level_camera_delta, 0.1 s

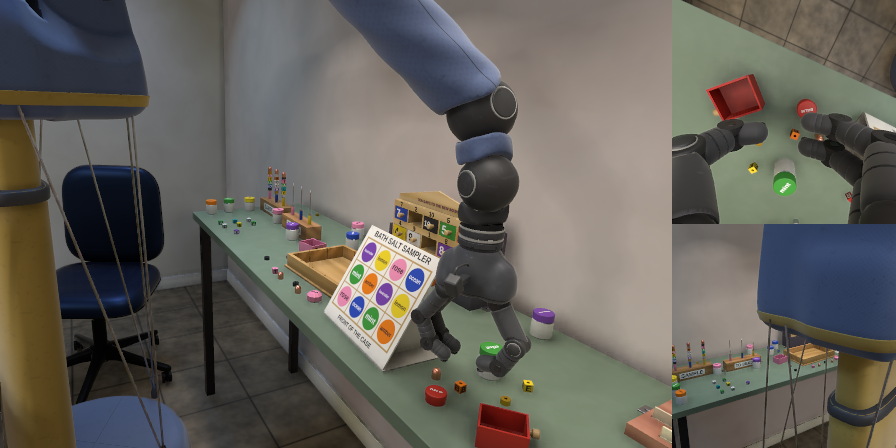R 204 359 601, 0 100 0, -74 0 67, 33, tips 0 -29 159, 15 27 160, -15 27 160. Base. Camera 442, 1 26 97, 100 -4 0

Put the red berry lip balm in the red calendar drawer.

R497501507501486499499t500501500i500500500m500499500 B500500500
